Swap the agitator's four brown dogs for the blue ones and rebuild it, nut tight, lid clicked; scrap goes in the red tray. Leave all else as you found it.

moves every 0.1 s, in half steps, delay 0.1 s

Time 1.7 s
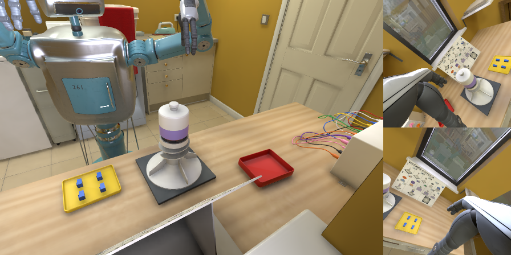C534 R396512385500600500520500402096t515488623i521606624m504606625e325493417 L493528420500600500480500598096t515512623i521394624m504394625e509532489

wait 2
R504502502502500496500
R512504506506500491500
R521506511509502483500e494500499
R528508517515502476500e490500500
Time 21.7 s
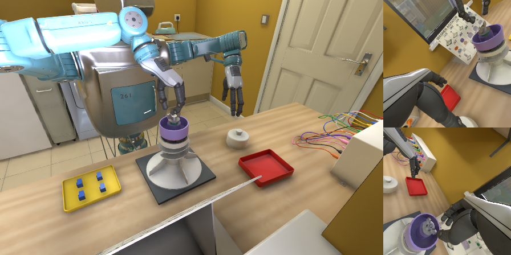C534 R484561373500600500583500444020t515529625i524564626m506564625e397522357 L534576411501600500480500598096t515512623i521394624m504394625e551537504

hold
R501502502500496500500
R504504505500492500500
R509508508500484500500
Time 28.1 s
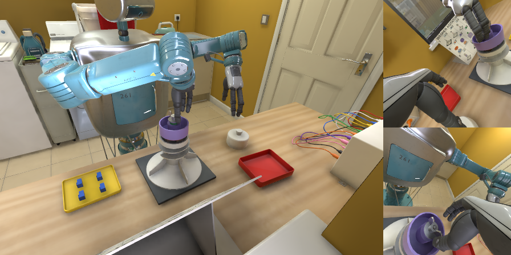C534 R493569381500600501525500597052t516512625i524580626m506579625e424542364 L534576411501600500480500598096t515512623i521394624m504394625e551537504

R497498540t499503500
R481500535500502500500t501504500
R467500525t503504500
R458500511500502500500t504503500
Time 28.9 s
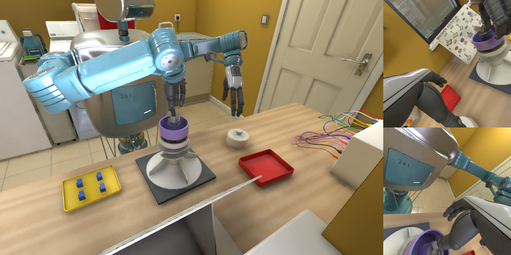C534 R485569389500600500526500597046t513518624i524580626m506579625e416544359 L534576411500600500480500598096t515512623i521394624m504394625e551537504

R503502458500502500500t503495500
R522500463500502500500t501494500
R535500473500502500500
R540500490t497495500
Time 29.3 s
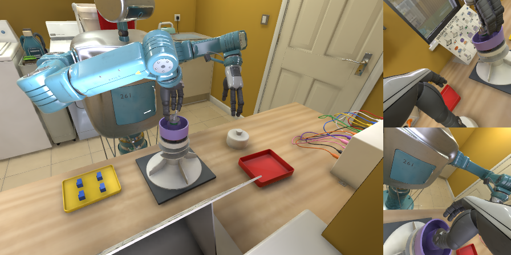C534 R485569381500600500527500596048t519516624i524580626m506579625e416544359 L534576411501600500480500598096t515512623i521394624m504394625e551537504

R541500504
R535500519t495498500
R526500531t495500500
R511500537500502500500t496503500
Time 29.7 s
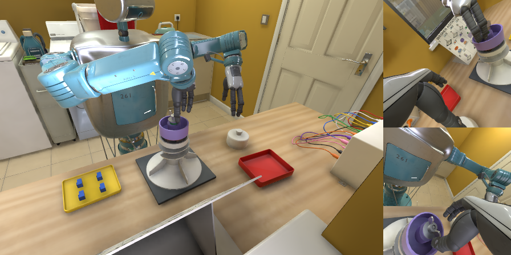C534 R494569382500600500528500596055t517510624i524580626m506579625e425542365 L534576411501600500480500598096t515512623i521394624m504394625e551537504

R495498539t498504500
R477498533t501505500e471500482
R464500525500502500500t504505500
R454500509t507503501
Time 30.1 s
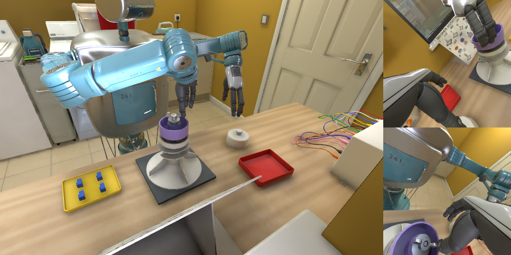C534 R494569389500600500528500596051t508513624i524580626m506579625e423542363 L534576411500600500480500598096t515512623i521394624m504394625e551537504

R453500491t510498501
R461502472t509493502
R475504464t506492501
R490502460500502500500t505492501
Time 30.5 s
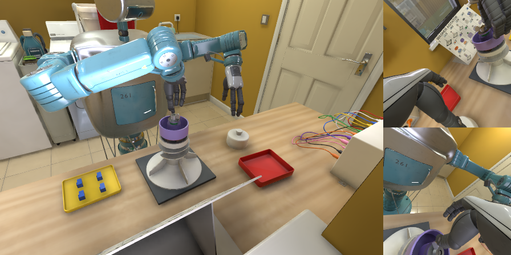C534 R485568389500600500529500596045t514520624i524580626m506579625e416543358 L534576411500600500480500598096t515512623i521394624m504394625e551537504

R506500458t502493500
R522500466t500494500
R536500478501502502500t498496500
R542500493t496497500
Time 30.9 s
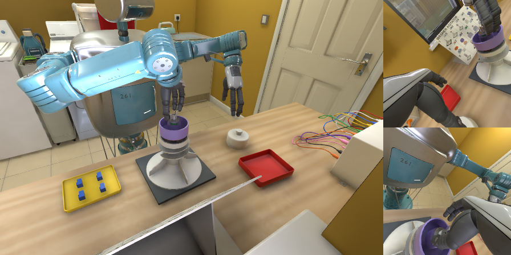C534 R486569381500600500530500595051t521513625i524579626m506579625e416544359 L534576411501600500480500598096t515512623i521394624m504394625e551537504

R540500507t495498500
R531500521499500498500t494500499
R523500533t495503499
R507500540t497505499e501496502
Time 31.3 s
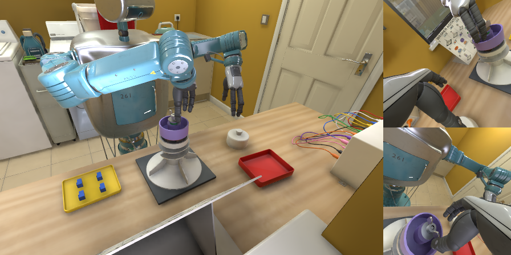C534 R494569382500600500531500595056t516508625i524580626m506579625e424542364 L534576411501600500480500598096t515512623i521394624m504394625e551537504

R490500540t499505500e486498491
R472498529t501503500e473502481
R463500518
R461500505
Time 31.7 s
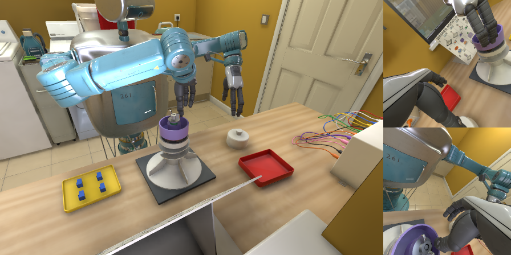C534 R493569390500600500531500595051t514514624i524580626m506579625e422542362 L534576411501600500480500598096t515512623i521394624m504394625e551537504

R461500492
R467500477
R478502464t503498501
R496502458t503496501
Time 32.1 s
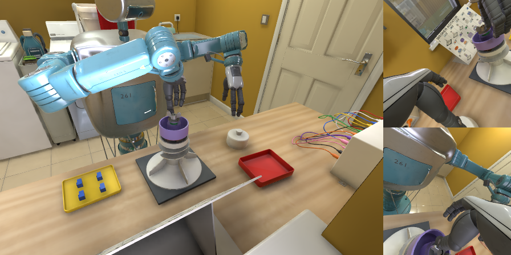C534 R485568389500600500531500595047t513517624i524580626m506579625e415544358 L534576411500600500480500598096t515512623i521394624m504394625e551537504

R511500459
R527500469t500496501
R537500479t499496500
R541500494t498497500
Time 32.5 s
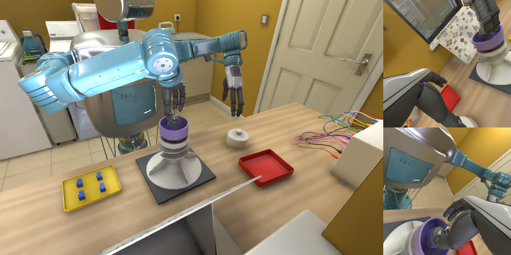C534 R486568381500600500531500595049t518515625i524579626m506579625e416544359 L534576411501600500480500598096t515512623i521394624m504394625e551537504

R540500510t497498500
R532500526t497501500e526488521
R519500535t497503500
R500498540
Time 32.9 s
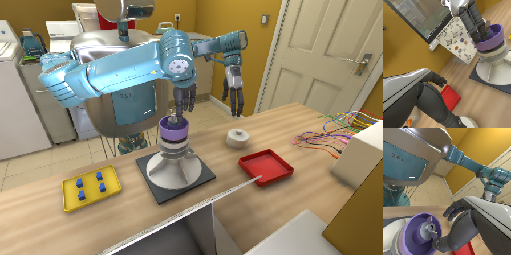C534 R494569382500600500531500595054t515511625i524579626m506579625e424542364 L534576411501600500480500598096t515512623i521394624m504394625e551537504

R486500538t500502500
R473500528
R463500518
R458500501
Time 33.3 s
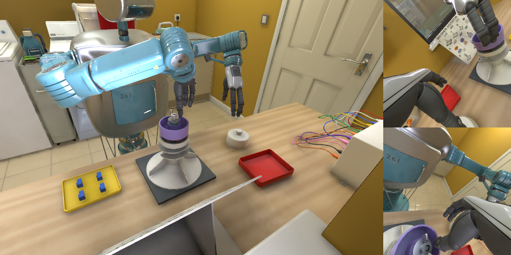C534 R492568390500600500531500595051t514513625i524580626m506579625e422542362 L534576411500600500480500598096t515512623i521394624m504394625e551536504

R462500486
R471500475t502500500
R479500463t503497500
R497500457t503496500
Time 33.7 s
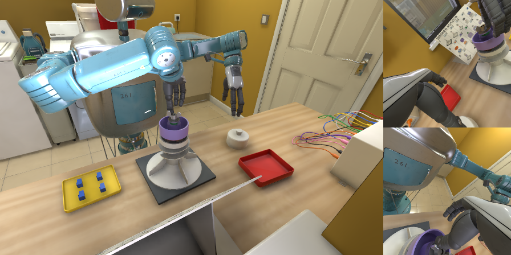C534 R485568388500600500531500595047t513518625i524579626m506579625e415544358 L534576411500600500480500598096t515512623i521394624m504394625e551536504

R514502459t502495500e512490506
R529500473
R539498485t499496499
R538500501t497497499
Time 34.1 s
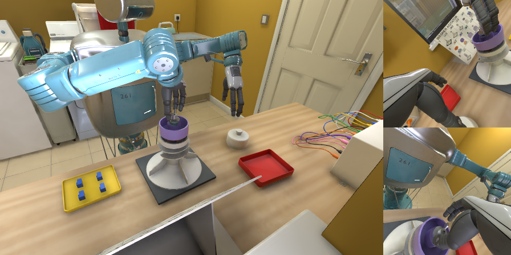C534 R487568381500600500531500595050t518515625i524579626m506579625e417543359 L534576411501600500480500598096t515512623i521394624m504394625e551537504

R532500513
R521500511t496500500
Rt496502500
Rt497503500
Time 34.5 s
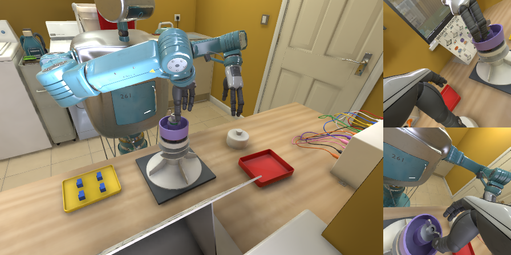C534 R493568382500600500531500595054t517510624i524579626m506579625e423542363 L534576411501600500480500598096t515512623i521394624m504394625e551537504

Rt498504500
R496500498t500501500i500497500m500498500
R474502482t501504500i500498500m500499500
R454502469t502508500i500496500m500497500
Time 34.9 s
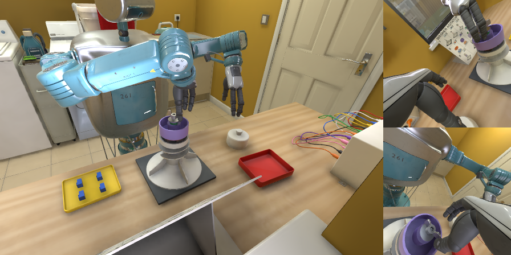C534 R493568381500600500531500595052t513512624i524578626m506578625e423542363 L534576411500600500480500598096t515512623i521394624m504394625e551537504

R463502475t502514499i499494499m500494499
Rt502514499i499493499m500493499
Rt500499500i500501500m500500501
Rt500497501i501499501m500500501
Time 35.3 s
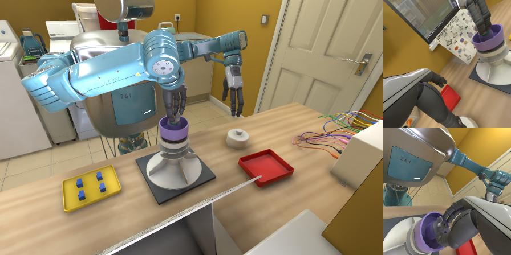C534 R487569377500600500531500595032t516525623i523572625m506572624e417543359 L534576411500600500480500598096t515512623i521394624m504394625e551537504

Rt499500501i501497501m500496501
Rt500503501i500495500m500495500
Rt500504500i500493500m500495500
Rt500505500i500493500m500495500
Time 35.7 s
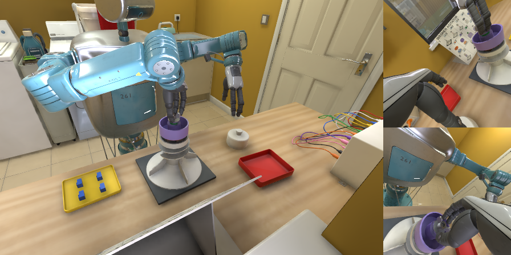C534 R487569377500600500531500595031t515524624i524570626m506570625e417543359 L534576411501600500480500598096t515512623i521394624m504394625e551537504

Rt500505500i500494500m500495500
Ri500493500m500495500
Rt500504500i500493500m500495500
Rt500504500i500493500m500495500
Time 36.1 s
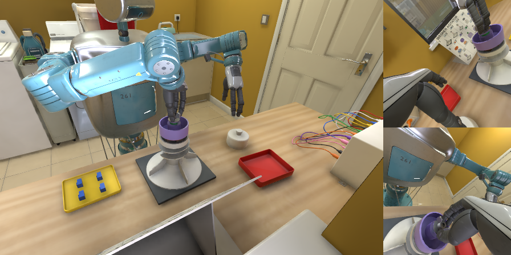C534 R487568377500600500531500595018t515529625i524562626m506563626e417543359 L534576411501600500480500598096t515512623i521394624m504394625e551537504

Rt500505500i500499499m500495500
Rt500505500i499500499m500494500
Rt499500500m500494500
Rt500499500m500494500
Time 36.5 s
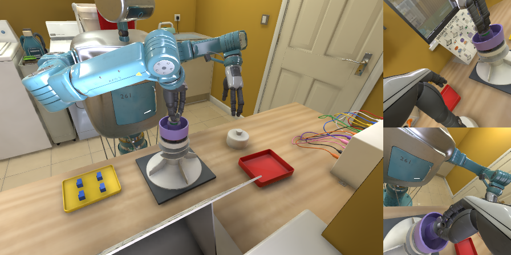C534 R487569377500600500531500595012t515533625i524562626m506557626e417543359 L534576411501600500480500598096t515512623i521394624m504394625e551537504

Rm500494499
Rt500506499i500496499m500499499
Rt501510497i499494498m500498497
Rm500498498
Rt501509497i499494498m500497498
hold
Rm500497499
hold
R500498500i499493498
R500490500
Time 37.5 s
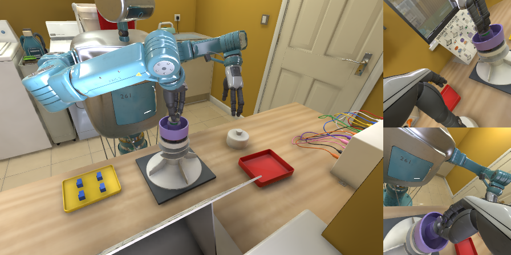C534 R487569377500600500531500595008t515534624i524561626m507554625e417544359 L534576411501600500480500598096t515512623i521394624m504394625e551537504

R499480498
R494472499500504500500
R486472498500510500500t503509498i498492497m499496498e482480493
R470484493500522500500t501504499i499498499m499497498
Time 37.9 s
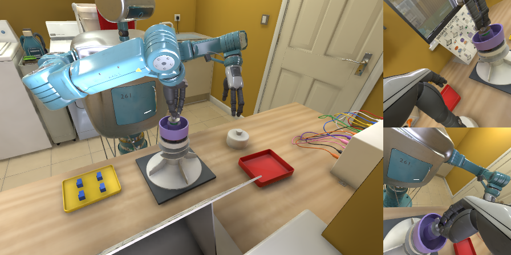C534 R487565377500600500532500595000t515540622i524557624m507553625e417542360 L534576411500600500480500598096t515512623i521394624m504394625e551537504

R454494489500534500500
R436500486500546500500
R428500484500554500500
R424500485502556499500t499497503i501500502m501499502
